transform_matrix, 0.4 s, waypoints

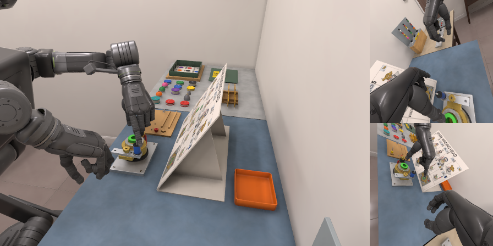R 431 -289 163, 0 1 -100, 83 56 0, 22, tips 15 28 125, 24 65 125, 6 65 126, -10 40 66, -21 39 59. L 494 -84 144, 1 1 -100, -42 91 0, 71, tips 15 12 123, 17 -105 124, 5 -43 79, -10 -40 66, -21 -39 59. Base. Camera 619 -703 533, 2 87 -50, 100 -1 3
right matrix: -0.563 0.827 -0.003 0.431 0.827 0.563 0.006 -0.289 0.006 0.000 -1.000 0.163; gripper: 0.022; thumb: 0.015 0.028 0.125; index: 0.024 0.065 0.125; middle: 0.006 0.065 0.126; ring: -0.010 0.040 0.066; little: -0.021 0.039 0.059
left matrix: -0.907 -0.421 0.006 0.494 -0.421 0.907 0.006 -0.084 -0.008 0.003 -1.000 0.144; gripper: 0.071; thumb: 0.015 0.012 0.123; index: 0.017 -0.105 0.124; middle: 0.005 -0.043 0.079; ring: -0.010 -0.040 0.066; little: -0.021 -0.039 0.059
base: 0.000 0.000 0.000

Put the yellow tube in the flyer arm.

right matrix: -0.563 0.827 -0.003 0.431 0.827 0.563 0.005 -0.288 0.006 0.000 -1.000 0.163; index: 0.023 0.065 0.126; ring: -0.010 0.040 0.065
left matrix: -0.907 -0.421 0.006 0.493 -0.421 0.907 0.006 -0.077 -0.008 0.003 -1.000 0.152; gripper: 0.052; thumb: 0.015 -0.003 0.124; index: 0.015 -0.095 0.125; middle: 0.006 -0.044 0.074; little: -0.022 -0.039 0.059
base: 0.000 0.000 0.001
